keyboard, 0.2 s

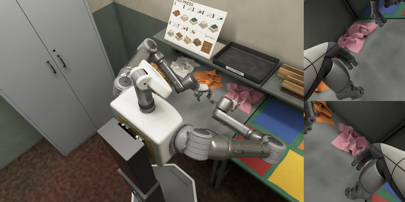R 350 1183 846, 1 100 0, 68 0 74, 57, tips 13 16 134, 25 90 136, 7 88 136, -11 44 72. L 213 1184 980, -1 100 0, -94 -1 -35, 55, tips 13 -16 134, 25 -88 136, 7 -87 135, -11 -43 72. Base. Camera 2050, -10 76 64, 99 14 0

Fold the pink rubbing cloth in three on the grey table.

R> d31 f11 s3 q7 x17 thumb 0 5 0 index 0 -7 0 middle 0 -7 0 L> d33 f10 s8 e1 x17 thumb 0 -5 0 index 0 7 0 middle 0 7 0
